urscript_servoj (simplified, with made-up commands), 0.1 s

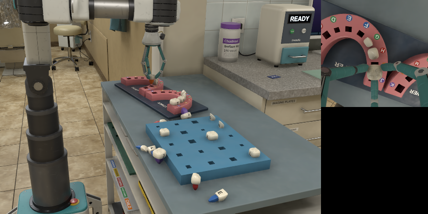R joints 90 13 -96 86 -91 84 -23, 487 90 91, 0 0 -100, 10 -99 0, 26, tips 0 -19 199, 17 10 199, -16 9 199. Torso joints 364. Base. Camera 66 -1328 527, 29 88 -37, 95 -31 2
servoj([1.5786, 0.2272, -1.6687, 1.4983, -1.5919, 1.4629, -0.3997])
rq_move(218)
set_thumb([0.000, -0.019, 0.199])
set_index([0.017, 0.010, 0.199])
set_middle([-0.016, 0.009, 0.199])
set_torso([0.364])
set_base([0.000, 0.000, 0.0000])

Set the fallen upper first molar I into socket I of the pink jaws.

servoj([1.5585, 0.2228, -1.6806, 1.4869, -1.6087, 1.4452, -0.4040])
rq_move(239)
set_thumb([0.000, -0.009, 0.196])
set_index([0.003, 0.000, 0.194])
set_middle([-0.001, 0.001, 0.194])
